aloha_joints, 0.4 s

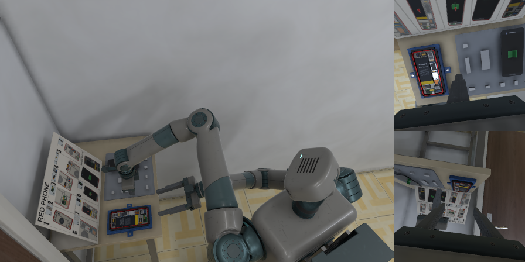R joints 38 -1 -69 120 -161 61 23, 426 313 128, 31 89 -34, -94 33 0, 88. L joints 106 -23 120 107 82 63 -8, 564 393 58, 1 0 -100, 94 -33 1, 0. Torso joints 642. Base. Camera -98 482 1225, 55 -34 -76, -48 -87 4
[1.853, -0.393, 2.095, 1.867, 1.438, 1.102, -0.145, 0.00, 0.669, -0.013, -1.211, 2.091, -2.816, 1.058, 0.398, 0.69, 0.642, 0.000, 0.000, 0.000]

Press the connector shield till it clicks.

[1.895, -0.372, 2.153, 2.100, 1.522, 1.025, -0.393, 0.00, 0.668, -0.012, -1.211, 2.090, -2.818, 1.057, 0.398, 0.69, 0.642, 0.000, 0.000, 0.000]
